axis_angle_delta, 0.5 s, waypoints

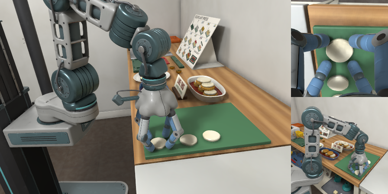R 468 -221 32, 0 0 -100, 56 83 0, 51, tips 0 -36 158, 34 0 157, 0 35 157, -34 0 157. Base. Camera 497 -712 390, -10 90 -42, 99 7 -8

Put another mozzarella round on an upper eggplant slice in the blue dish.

position: 0.0 0.1 0.1; rotation: -1.00 -0.03 0.06 0.4; gripper: 3.6; thumb: 0.0 0.5 0.0; index: -0.6 0.0 0.0; middle: 0.0 -0.7 0.0; ring: 0.7 0.0 0.0
base: 0.0 0.0 0.0
